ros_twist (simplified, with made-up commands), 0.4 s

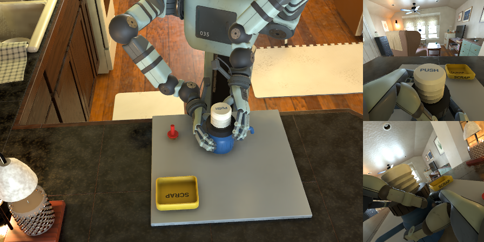R 498 175 965, 22 96 -17, 98 -22 2, 73, tips 13 -3 105, 17 83 105, 3 82 107, -11 82 104. L 499 180 1011, 56 -42 -72, -59 -81 1, 81, tips 6 23 97, 19 -97 101, 3 -98 104, -11 -101 98. Base. Camera 1273 393 1799, -66 -29 -69, -38 93 -3

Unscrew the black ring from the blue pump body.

right_twist: {linear: {x: 0.001, y: 0.000, z: 0.000}, angular: {x: 0.00, y: 0.00, z: 0.00}}
right_gripper: {position: 0.058}
right_thumb: {thumb_x: -0.004, thumb_y: 0.002, thumb_z: 0.000}
right_index: {index_x: 0.000, index_y: 0.000, index_z: 0.000}
right_middle: {middle_x: 0.000, middle_y: 0.000, middle_z: 0.000}
right_ring: {ring_x: 0.000, ring_y: 0.000, ring_z: 0.000}
left_twist: {linear: {x: 0.003, y: -0.004, z: 0.003}, angular: {x: 0.00, y: 0.00, z: -1.14}}
left_gripper: {position: 0.081}
left_thumb: {thumb_x: 0.000, thumb_y: 0.000, thumb_z: 0.000}
left_index: {index_x: 0.000, index_y: 0.000, index_z: 0.000}
left_middle: {middle_x: 0.000, middle_y: 0.000, middle_z: 0.000}
left_ring: {ring_x: 0.000, ring_y: 0.000, ring_z: 0.000}
cmd_vel: {linear: {x: 0.000, y: 0.000}, angular: {z: 0.000}}
